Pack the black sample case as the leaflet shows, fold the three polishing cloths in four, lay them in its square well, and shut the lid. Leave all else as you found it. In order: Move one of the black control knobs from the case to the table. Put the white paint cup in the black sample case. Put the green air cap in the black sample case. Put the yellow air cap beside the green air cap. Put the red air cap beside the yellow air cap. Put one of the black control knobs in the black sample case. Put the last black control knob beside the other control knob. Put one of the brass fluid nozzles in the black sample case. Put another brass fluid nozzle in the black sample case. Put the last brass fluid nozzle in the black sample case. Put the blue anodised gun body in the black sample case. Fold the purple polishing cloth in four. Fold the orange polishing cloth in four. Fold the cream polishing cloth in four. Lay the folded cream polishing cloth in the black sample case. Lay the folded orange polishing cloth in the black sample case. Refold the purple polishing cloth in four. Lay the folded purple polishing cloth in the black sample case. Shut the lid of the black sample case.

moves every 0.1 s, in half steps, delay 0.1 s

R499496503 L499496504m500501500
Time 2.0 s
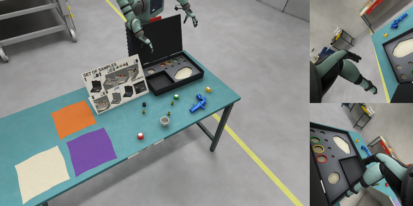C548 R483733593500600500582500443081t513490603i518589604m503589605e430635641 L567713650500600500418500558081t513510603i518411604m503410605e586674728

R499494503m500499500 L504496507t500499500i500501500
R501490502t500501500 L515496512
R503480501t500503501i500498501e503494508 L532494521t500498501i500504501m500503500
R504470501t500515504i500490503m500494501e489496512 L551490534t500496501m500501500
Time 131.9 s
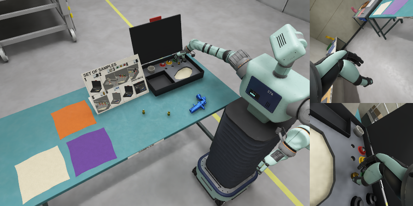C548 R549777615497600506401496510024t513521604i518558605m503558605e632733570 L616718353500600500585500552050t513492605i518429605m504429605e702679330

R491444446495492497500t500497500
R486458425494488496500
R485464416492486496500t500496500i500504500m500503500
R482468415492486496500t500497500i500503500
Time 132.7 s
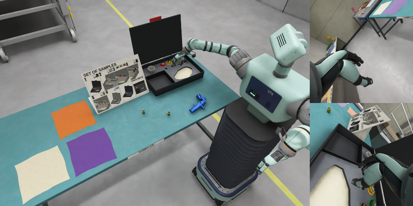C548 R543763583500600501400500493036t513515604i518563605m503564605e637725573 L616718353500600500585500552050t513492605i518429605m504429605e702679330

R481498410498484501500
R482498409500486500500i499501500
R482498409500486500500
R481498410497486499500i500501500e470512499
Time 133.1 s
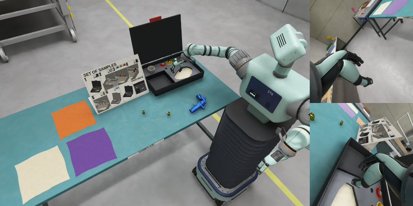C548 R539763563500600501402500482037t512515604i518564605m503564605e634727573 L616718353500600500585500552050t513492605i518429605m504429605e702679330

R481498410497486499500e465516497
R481498411498484501500t500499500
R481500411498484501500
R481502411498484501500
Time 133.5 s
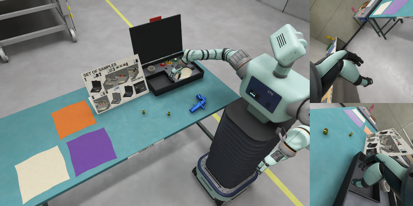C548 R535763545500600500404500472037t512515604i518565605m503564605e626730572 L616718353500600500585500552050t513492605i518429605m504429605e702679330

R479504412500484500500
R479506412500484500500
R479506412498484501500e443522481
R479504412498484501500e439524476
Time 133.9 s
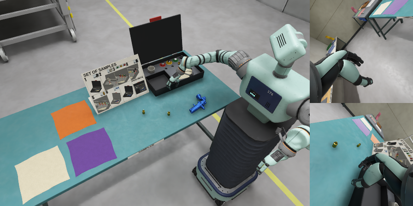C548 R530765525500600501408500461038t512514604i518565605m503564605e614732571 L616718353500600500585500552050t513492605i518429605m504429605e702679330

R479504412498484501500e437518475
R480504414498486501500e437518470
R482506413500484500500e439520463
R482512415498484501500
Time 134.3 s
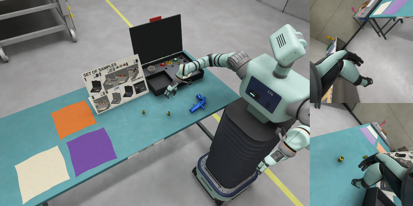C548 R525767503500600501414500449038t512514604i518565605m503564605e600736565 L616718353500600500585500552050t513492605i518429605m504429605e702679330

R487528424
R493544435498498501500
R499538454
R502524474
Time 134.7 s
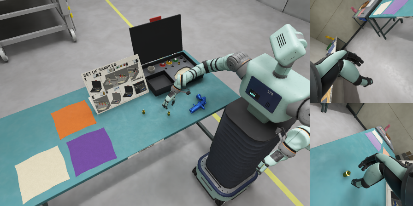C548 R522775487500600500417500444038t512514604i518565605m503564605e590743554 L616718352500600500585500552050t513492605i518429605m504429605e702679330

R503510489
hold
hold
hold
hold
